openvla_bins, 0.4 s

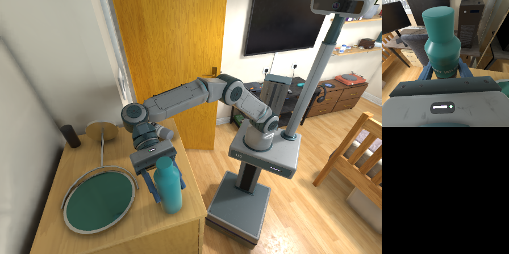R -52 156 453, 48 81 -34, -86 35 -38, 57. Camera 481, -2 -76 -64

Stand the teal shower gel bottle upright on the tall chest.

127 128 129 128 128 128 214
